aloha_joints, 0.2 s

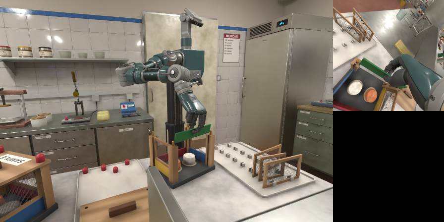R joints 41 69 -45 97 63 -63 21, 543 -371 205, -14 -2 -99, 99 4 -14, 1, tips 15 39 124, 24 55 125, 7 55 125, -10 42 56, -22 41 51. Torso joints 891. Base. Camera 1026 -809 406, -82 53 -19, 55 84 -2
[0.723, 1.204, -0.785, 1.685, 1.104, -1.106, 0.363, 0.01, 0.015, 0.039, 0.124, 0.024, 0.055, 0.125, 0.007, 0.055, 0.125, -0.010, 0.042, 0.056, -0.022, 0.041, 0.051, 0.891, 0.000, 0.000, 0.000]

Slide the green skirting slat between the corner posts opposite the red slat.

[0.718, 1.195, -0.791, 1.684, 1.085, -1.103, 0.371, 0.00, 0.016, 0.049, 0.121, 0.023, 0.051, 0.123, 0.006, 0.051, 0.123, -0.010, 0.042, 0.056, -0.021, 0.041, 0.051, 0.891, 0.000, 0.000, 0.000]
